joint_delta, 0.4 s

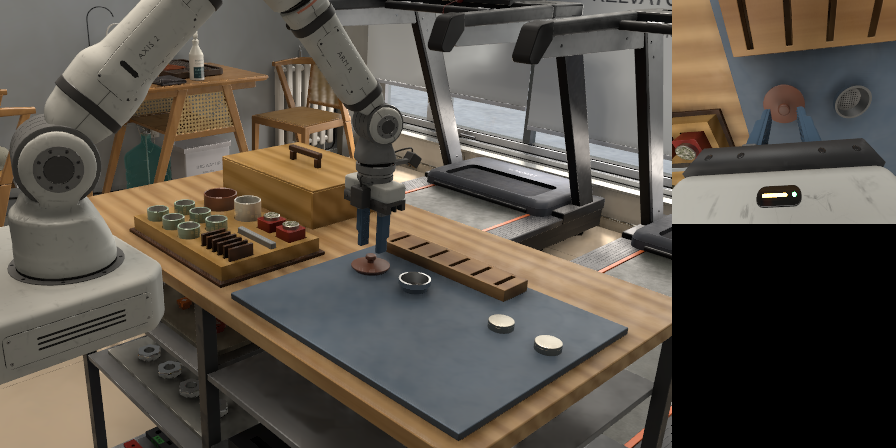R joints 18 38 106 1 36 -17, 557 -160 66, 0 1 -100, -3 -100 -1, 36. Torso joints 504. Base. Camera -321 -987 554, 64 68 -35, 73 -68 2

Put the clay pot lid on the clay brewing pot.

R498521498493485507493
